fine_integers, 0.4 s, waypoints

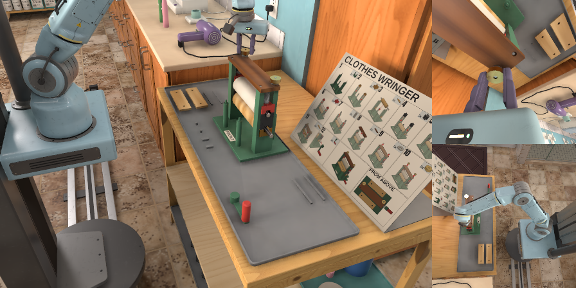R 600 -15 253, 0 -1 -100, -82 58 -1, 27. Base. Camera 176 -967 644, 28 76 -58, 94 -34 1
60008,-1459,25288,14429,-27867,184,2723,0,0,0

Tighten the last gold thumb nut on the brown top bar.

61003,-901,25283,853,-31331,127,1755,2,18,-1
